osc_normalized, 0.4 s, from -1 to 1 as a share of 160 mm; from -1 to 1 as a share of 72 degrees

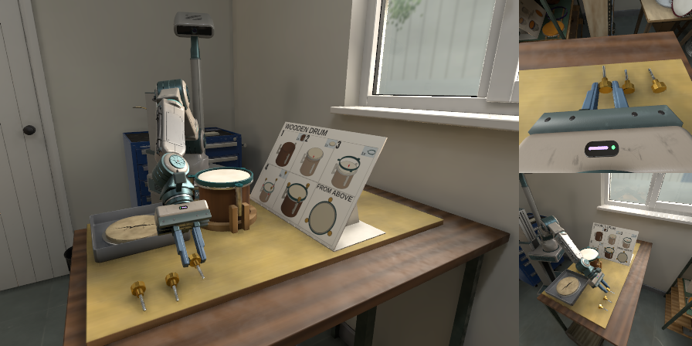R 700 -472 920, 71 -28 -64, -34 -94 3, 24. Base. Camera 1157 -791 1252, -63 72 -27, 75 66 0

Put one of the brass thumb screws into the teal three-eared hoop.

[-0.246, 0.182, 0.405, -0.297, 0.171, 0.291, 0.78, 0.000, 0.000, 0.000]
